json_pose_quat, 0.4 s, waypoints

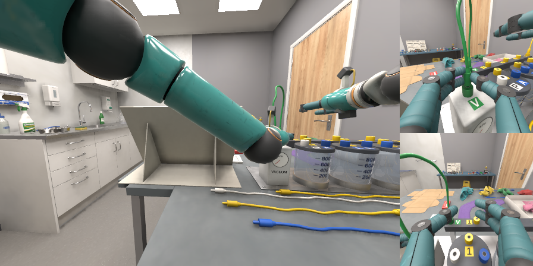R 741 -234 255, 97 17 -17, 18 -98 5, 31, tips 0 -24 145, 12 23 147, -12 24 146. L 704 -114 177, 94 -35 -1, -34 -94 -7, 7, tips 0 15 144, 12 -9 146, -12 -10 146. Base. Camera 197 22 241, 96 24 -14, 24 -97 0
{"right": {"position": [0.741, -0.234, 0.255], "rotation": [0.040, -0.760, -0.083, -0.644], "gripper": 0.031, "thumb": [0.000, -0.024, 0.145], "index": [0.012, 0.023, 0.147], "middle": [-0.012, 0.024, 0.146]}, "left": {"position": [0.704, -0.114, 0.177], "rotation": [0.099, 0.693, -0.149, 0.698], "gripper": 0.007, "thumb": [0.000, 0.015, 0.144], "index": [0.012, -0.009, 0.146], "middle": [-0.012, -0.010, 0.146]}, "base": [0.000, 0.000, 0.000]}

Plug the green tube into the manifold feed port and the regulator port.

{"right": {"position": [0.742, -0.234, 0.256], "gripper": 0.030}, "left": {"position": [0.704, -0.114, 0.162], "rotation": [0.099, 0.697, -0.150, 0.694], "gripper": 0.000, "thumb": [0.000, -0.017, 0.125], "index": [0.012, 0.016, 0.132], "middle": [-0.012, 0.015, 0.133]}}
